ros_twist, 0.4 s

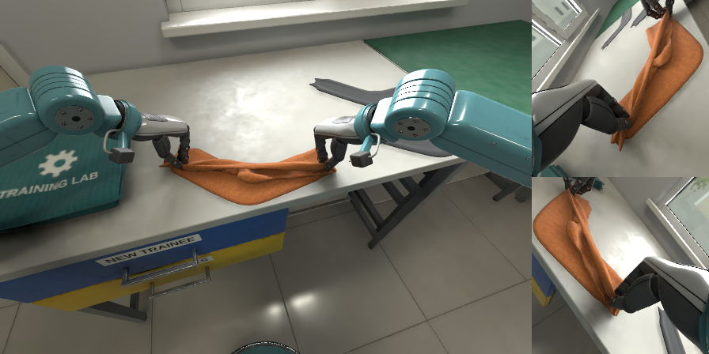R 544 -128 829, -1 0 -100, 84 55 0, 0, tips 15 34 125, 17 49 125, 4 49 125. L 550 189 829, -1 0 -100, -80 60 1, 0, tips 15 -36 125, 20 -50 125, 3 -48 125. Base. Head 0 52. Camera 216 0 1194, 62 0 -79, 0 -100 0

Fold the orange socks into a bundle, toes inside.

right_twist: {linear: {x: 0.049, y: -0.001, z: -0.004}, angular: {x: 0.00, y: 0.00, z: 0.00}}
right_gripper: {position: 0.026}
right_thumb: {thumb_x: -0.004, thumb_y: -0.072, thumb_z: 0.014}
right_index: {index_x: 0.004, index_y: 0.078, index_z: 0.014}
right_middle: {middle_x: -0.001, middle_y: 0.059, middle_z: 0.007}
left_twist: {linear: {x: 0.049, y: -0.001, z: -0.004}, angular: {x: 0.00, y: 0.00, z: 0.00}}
left_gripper: {position: 0.024}
left_thumb: {thumb_x: -0.004, thumb_y: 0.078, thumb_z: 0.015}
left_index: {index_x: 0.005, index_y: -0.078, index_z: 0.015}
left_middle: {middle_x: 0.001, middle_y: -0.055, middle_z: 0.006}
cmd_vel: {linear: {x: 0.000, y: 0.000}, angular: {z: 0.000}}
head: {pan: 0.00, tilt: 0.00}
